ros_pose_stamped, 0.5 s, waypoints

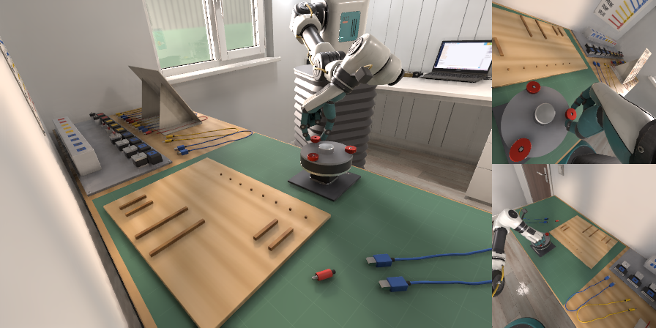R 582 -368 109, 0 0 -100, -40 -92 -1, 13, tips 15 28 124, 15 67 126, 6 45 62, -10 42 56, -22 42 51. Base. Camera 1175 -651 387, -87 12 -48, 19 98 -9
pose: {position: {x: 0.5825, y: -0.3681, z: 0.1090}, orientation: {x: -0.979, y: 0.203, z: -0.002, w: 0.002}}
gripper: {position: 0.0130}
thumb: {thumb_x: 0.0149, thumb_y: 0.0282, thumb_z: 0.1239}
index: {index_x: 0.0147, index_y: 0.0672, index_z: 0.1258}
middle: {middle_x: 0.0064, middle_y: 0.0452, middle_z: 0.0622}
ring: {ring_x: -0.0099, ring_y: 0.0417, ring_z: 0.0563}
little: {little_x: -0.0219, little_y: 0.0417, little_z: 0.0506}
base: {forward: 0.0000, left: 0.0000, turn_left: 0.000}

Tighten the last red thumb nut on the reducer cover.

pose: {position: {x: 0.5812, y: -0.3686, z: 0.1089}, orientation: {x: -0.959, y: -0.285, z: -0.001, w: 0.002}}
gripper: {position: 0.0174}
thumb: {thumb_x: 0.0149, thumb_y: 0.0247, thumb_z: 0.1248}
index: {index_x: 0.0147, index_y: 0.0692, index_z: 0.1257}
middle: {middle_x: 0.0064, middle_y: 0.0432, middle_z: 0.0692}
ring: {ring_x: -0.0099, ring_y: 0.0406, ring_z: 0.0603}
little: {little_x: -0.0219, little_y: 0.0407, little_z: 0.0536}
base: {forward: 0.0000, left: -0.0001, turn_left: 0.000}
